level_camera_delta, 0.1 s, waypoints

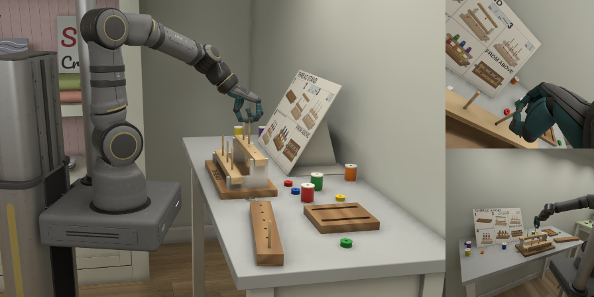R 78 301 1388, 8 100 0, 99 -8 -8, 0, tips 15 30 90, 16 44 92, 6 36 59. Base. Camera 465, 0 26 97, 100 0 0

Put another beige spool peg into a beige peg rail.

R500505500500501501500t501502499i501498499m500500501 B501500500
